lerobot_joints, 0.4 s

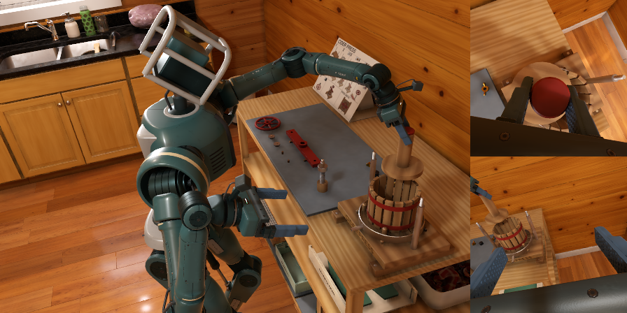R joints 14 44 50 142 -93 95 7, 353 -329 439, 87 39 -31, 41 -91 0, 110. L joints 109 23 -102 66 -88 68 32, 665 122 348, 48 -11 -87, -22 -98 0, 40. Torso joints 419. Base. Camera 414 -1013 1047, -20 81 -55, 98 17 -10
{"right_j1.pos": 14.4, "right_j2.pos": 44.2, "right_j3.pos": 50.2, "right_j4.pos": 141.9, "right_j5.pos": -93.2, "right_j6.pos": 94.8, "right_j7.pos": 7.0, "right_grip.pos": 100, "left_j1.pos": 108.8, "left_j2.pos": 22.7, "left_j3.pos": -101.6, "left_j4.pos": 65.9, "left_j5.pos": -87.6, "left_j6.pos": 67.6, "left_j7.pos": 31.7, "left_grip.pos": 36, "t1.pos": 418.8, "forward.pos": 0.0, "left.pos": 0.0, "turn_left.pos": 0.0}

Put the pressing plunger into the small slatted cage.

{"right_j1.pos": 14.4, "right_j2.pos": 44.2, "right_j3.pos": 50.3, "right_j4.pos": 141.9, "right_j5.pos": -93.2, "right_j6.pos": 94.8, "right_j7.pos": 7.0, "right_grip.pos": 100, "left_j1.pos": 109.3, "left_j2.pos": 19.4, "left_j3.pos": -103.3, "left_j4.pos": 71.5, "left_j5.pos": -88.1, "left_j6.pos": 65.2, "left_j7.pos": 37.6, "left_grip.pos": 27, "t1.pos": 419.0, "forward.pos": 0.0, "left.pos": 0.0, "turn_left.pos": 0.0}
